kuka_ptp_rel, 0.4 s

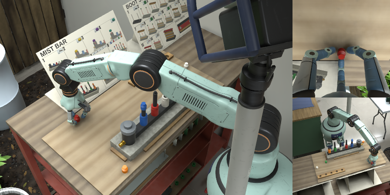R joints -20 61 49 -2 64 -40, 625 228 31, -1 0 -100, 49 87 -1, 34, tips 0 -25 146, 21 12 146, -22 12 146. Torso joints 291. Base. Camera -176 682 1082, 46 -51 -73, -74 -67 0

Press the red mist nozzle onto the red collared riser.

PTP_REL {A1 0.03, A2 0.15, A3 -0.10, A4 0.01, A5 -0.05, A6 -0.03}
GRIP(26.3)
SET_thumb({thumb_x 0.0, thumb_y 4.7, thumb_z 0.7})
SET_index({index_x -3.5, index_y -2.2, index_z 0.7})
SET_middle({middle_x 5.5, middle_y -2.9, middle_z 0.7})
